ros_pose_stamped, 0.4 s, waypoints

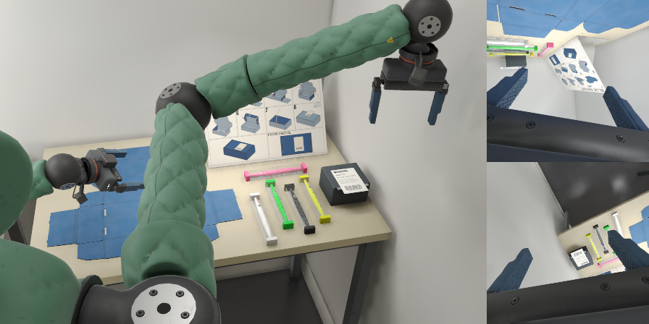R 602 -651 1346, 0 0 -100, 0 100 0, 110. L 810 -23 1035, 65 -62 -44, 76 58 30, 110. Base. Camera -293 -334 1880, 81 0 -59, 2 -100 2
right_pose: {position: {x: 0.6017, y: -0.6514, z: 1.3460}, orientation: {x: 0.000, y: -1.000, z: -0.001, w: 0.001}}
right_gripper: {position: 0.1100}
left_pose: {position: {x: 0.8100, y: -0.0226, z: 1.0351}, orientation: {x: 0.446, y: 0.721, z: -0.113, w: 0.518}}
left_gripper: {position: 0.1100}
base: {forward: 0.0000, left: 0.0000, turn_left: 0.000}

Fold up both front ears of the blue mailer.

right_pose: {position: {x: 0.6015, y: -0.6515, z: 1.3460}, orientation: {x: 0.000, y: -1.000, z: -0.001, w: 0.000}}
left_pose: {position: {x: 0.7904, y: 0.0171, z: 1.0046}, orientation: {x: 0.263, y: 0.882, z: -0.151, w: 0.360}}
base: {forward: 0.0000, left: 0.0001, turn_left: 0.000}
